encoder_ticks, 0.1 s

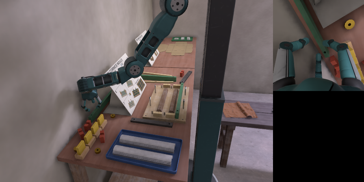R joints -26 30 53 -56 -86 -90, 544 80 81, 7 -27 -96, -49 83 -27, 49, tips 0 -39 153, 19 11 153, -33 19 153. Torso joints 829. Base. Camera -35 952 701, 28 -83 -47, -96 -28 -8
1753,2394,2653,1411,1070,1026,49,0,-39,153,19,11,153,-33,19,153,829,0,0,2048

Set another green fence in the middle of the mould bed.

1779,2379,2662,1406,1096,1016,49,0,-38,153,19,11,153,-33,19,153,829,0,0,2048
